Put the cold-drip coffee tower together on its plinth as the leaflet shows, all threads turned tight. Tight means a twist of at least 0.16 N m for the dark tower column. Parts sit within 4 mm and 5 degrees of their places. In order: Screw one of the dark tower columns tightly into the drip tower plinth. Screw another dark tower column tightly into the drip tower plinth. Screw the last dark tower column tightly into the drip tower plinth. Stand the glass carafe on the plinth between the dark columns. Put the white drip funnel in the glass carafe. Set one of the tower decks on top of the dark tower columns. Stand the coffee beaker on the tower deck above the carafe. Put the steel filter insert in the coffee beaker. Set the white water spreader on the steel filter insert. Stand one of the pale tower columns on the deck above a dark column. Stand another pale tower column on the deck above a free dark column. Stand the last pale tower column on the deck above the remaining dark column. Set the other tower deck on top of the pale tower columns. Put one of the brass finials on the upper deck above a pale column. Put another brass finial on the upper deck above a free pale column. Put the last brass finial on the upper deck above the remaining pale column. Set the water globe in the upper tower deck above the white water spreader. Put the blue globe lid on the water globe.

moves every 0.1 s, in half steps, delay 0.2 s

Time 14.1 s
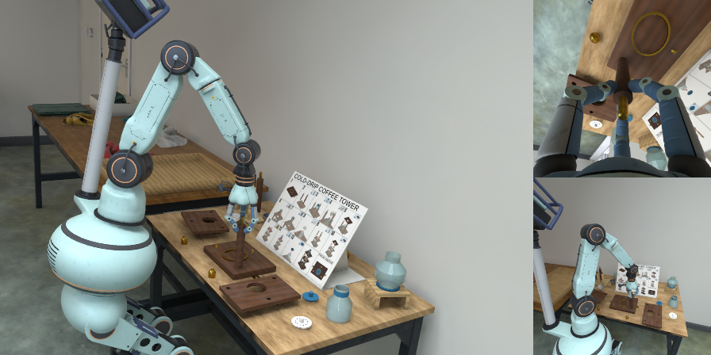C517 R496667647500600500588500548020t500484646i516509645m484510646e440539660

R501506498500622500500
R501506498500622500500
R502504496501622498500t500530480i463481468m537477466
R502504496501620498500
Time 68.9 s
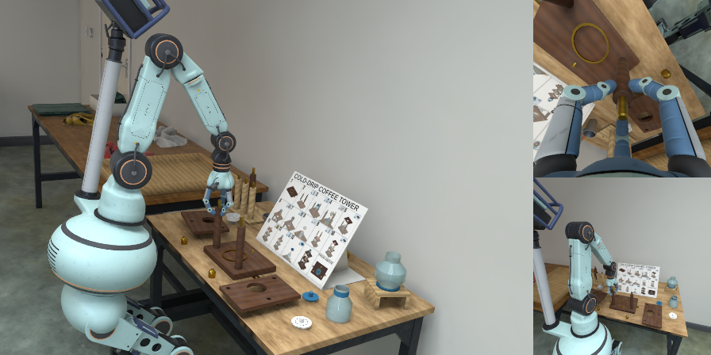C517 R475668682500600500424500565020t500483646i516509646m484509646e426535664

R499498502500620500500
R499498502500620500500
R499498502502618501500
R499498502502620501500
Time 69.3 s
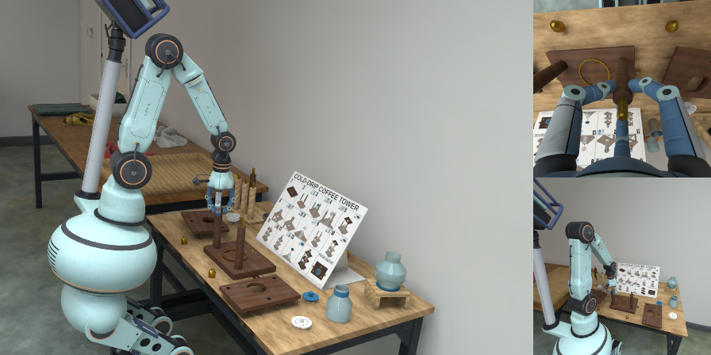C517 R475668682500600500514500599020t500483645i516509646m485509645e426535664

R499498502500620500500
R501498503500618500500
R502498501503620499500
R502498501503620499500
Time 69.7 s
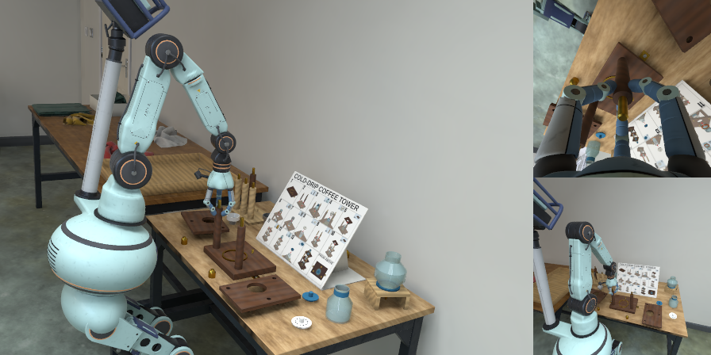C517 R474668682500600500580500560020t500483645i516509646m484509645e427535664

R502498501500620500500
R502498501500620500500
R502498501501620498500
R502498501503620499500
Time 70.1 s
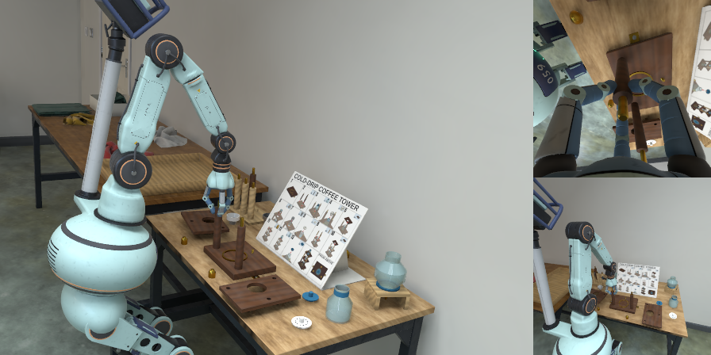C517 R474668682500600500593500464020t500483645i516509646m485509645e427535665

R502498501502618501500
R501498498500618500500
R501498498500618500500
R500498500502620501500
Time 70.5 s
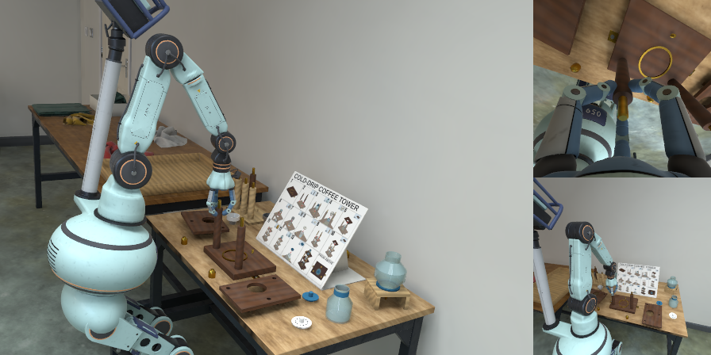C517 R474668682500600500540500408020t500483645i516509646m484509645e427535665

R501498498500622500500
R501498498500620500500
R500498500500610500500
R498498499500570500500
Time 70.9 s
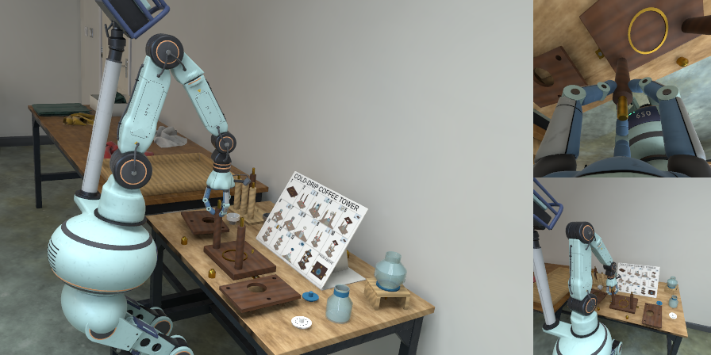C517 R475668682500600500444500417020t500483645i516509646m484509645e427535665

hold
R498498499500504500500t500527483i465480470m532480473
Rt500527482i465480469m533480472
Rt500529481i463479467m534479470
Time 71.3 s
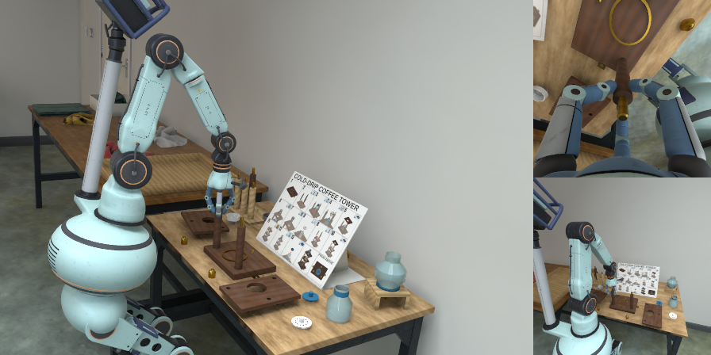C517 R475668682500600500415500447020t500483645i516509646m485509645e427535665

Rt500523486i470483477m528483479
R500498500500498500500t500508496i489494494m511494494
R500498500500494500500t500499500i501501500m499501500
R500498500500494500500t500497500i502502500m498502500
R500498500500488500500t500496500i504502500m496502500
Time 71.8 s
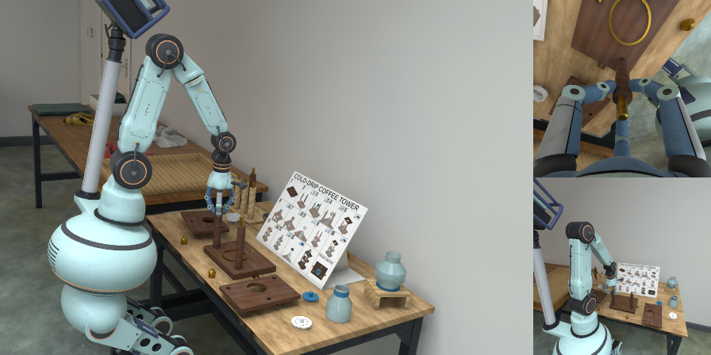C517 R475668682500600500415500447021t500482646i517509646m484509646e427535665

R500500500500448500500
R500500500500404500500m498501500
R500500500500386500500t500498500i502501500m498501500
R500500500500382500500t500498501m498501501
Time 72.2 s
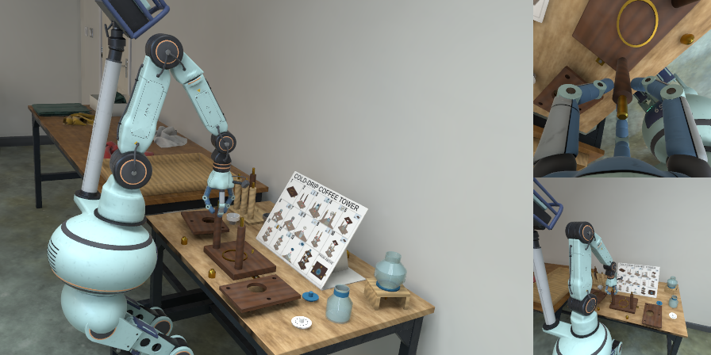C517 R475668682500600500434500425030t500478646i520511646m480511646e427535665

R500500500499382497500t500498501m498501501
R500500500499380497500t500498501i501501501m499501501
R500500500500382500500
R500500500499380502500
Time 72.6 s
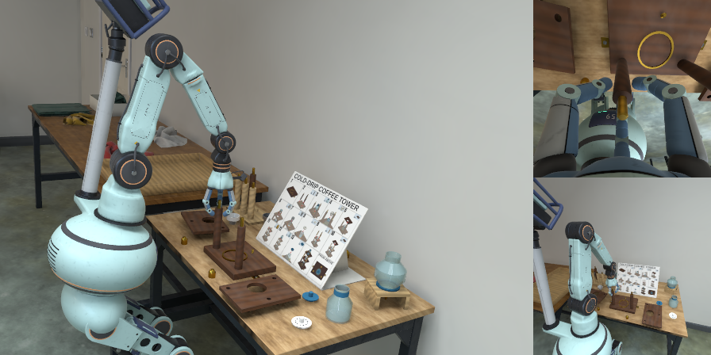C517 R475668682501600500516500401034t500475647i522512646m478512647e426535664

R500500500498382499500
R500500500498382499500
R500500500500382500500
R500500500500382500500
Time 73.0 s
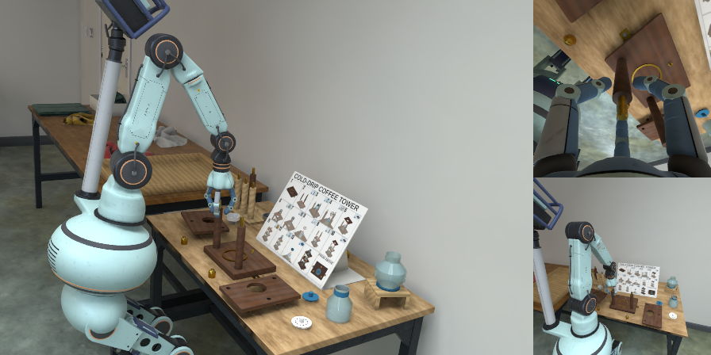C517 R475668682501600500587499451035t500475647i523513647m478512647e426535664

R501500498498382499500
R500500500498384499500
R500500500499382502500
R500500500499382502500
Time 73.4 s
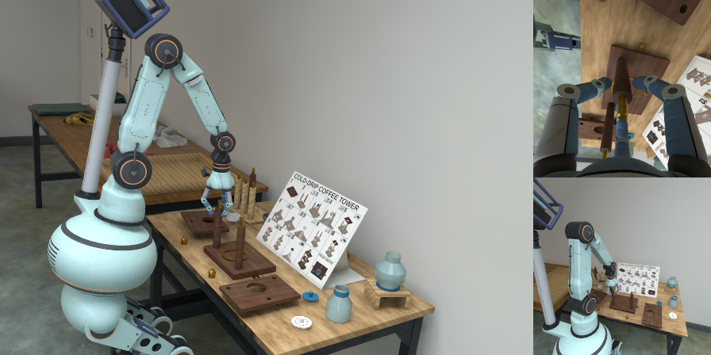C517 R475668682501600500593499537035t500475647i523513647m478513647e426535664

R500500500498382499500
R500500500498382499500
R500500500500380500500
R500500500500380500500
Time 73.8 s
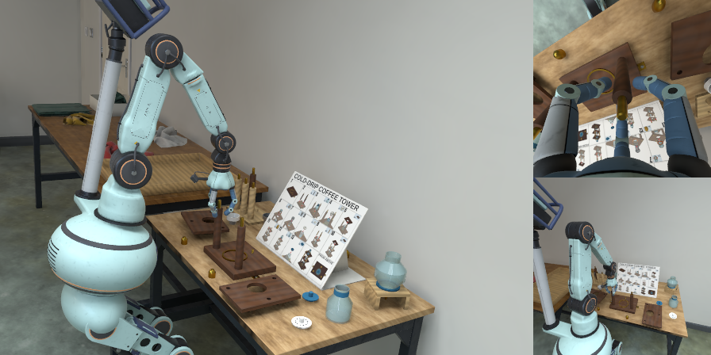C517 R474668682500600500530500595035t500475647i523513647m478513647e426535664

R500500500498382499500
R500500500498382499500
R500500500500382500500
R500500500500380500500
